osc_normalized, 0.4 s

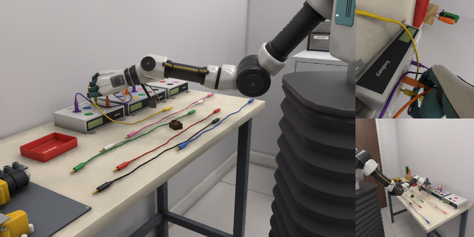R 692 -407 80, 76 -52 -39, 58 81 4, 0, tips 17 35 107, 19 55 109, 7 45 63, -10 44 56, -22 42 51. Base. Camera 364 706 390, 4 -94 -33, -100 -4 -1

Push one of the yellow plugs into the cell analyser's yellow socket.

[-0.007, -0.001, -0.037, 0.005, 0.009, 0.000, 1.00, 0.002, 0.017, -0.017, 0.003, -0.011, -0.018, 0.000, 0.000, 0.000, 0.000, 0.000, 0.000, 0.000, 0.000, 0.000, 0.000, 0.000, 0.000]
